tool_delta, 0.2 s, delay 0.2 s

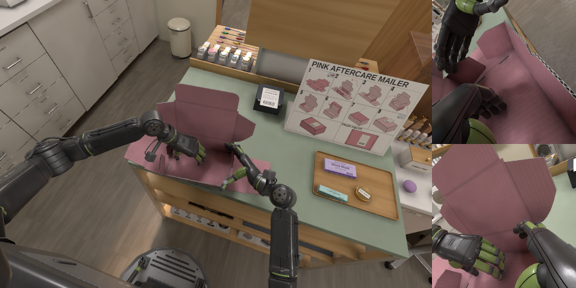R 50 632 329, -92 37 10, 12 3 99, 96, tips 15 -36 106, 21 130 107, 4 130 108, -12 130 105, -31 125 83. L -67 712 393, 0 100 8, -99 -2 16, 72, tips 15 -3 124, 21 -90 125, 4 -91 125, -13 -91 122, -28 -93 108. Base. Camera 1580, 5 83 55, 100 -5 0

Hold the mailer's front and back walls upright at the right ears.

R484491509497499491500t500500500i500500501m500500500r497499500l500501499 L501502509497500500503t500500500i500494500m500500500r500500500l500500500 B500500500
